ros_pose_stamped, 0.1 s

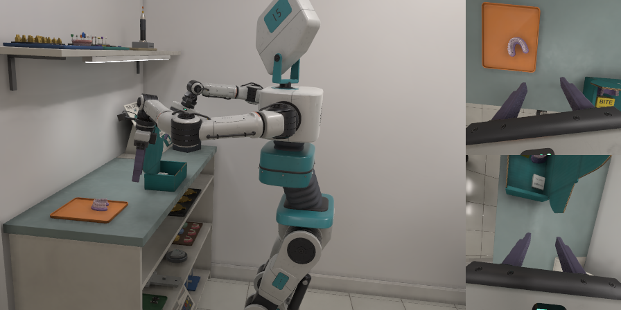R 590 -238 137, 32 18 -93, 93 11 34, 60. L 546 229 104, 15 5 -99, 33 -94 0, 81. Base. Camera -103 1579 547, 21 -95 -24, -97 -23 4
right_pose: {position: {x: 0.5905, y: -0.2380, z: 0.1371}, orientation: {x: 0.645, y: 0.741, z: 0.176, w: 0.065}}
right_gripper: {position: 0.0600}
left_pose: {position: {x: 0.5461, y: 0.2294, z: 0.1040}, orientation: {x: -0.983, y: -0.168, z: -0.076, w: 0.012}}
left_gripper: {position: 0.0809}
base: {forward: 0.0000, left: 0.0000, turn_left: 0.000}

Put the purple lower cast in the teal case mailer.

right_pose: {position: {x: 0.5906, y: -0.2382, z: 0.1369}, orientation: {x: 0.645, y: 0.741, z: 0.176, w: 0.065}}
left_pose: {position: {x: 0.5811, y: 0.2711, z: 0.1009}, orientation: {x: -0.981, y: -0.180, z: -0.076, w: 0.016}}
base: {forward: 0.0001, left: 0.0000, turn_left: 0.000}
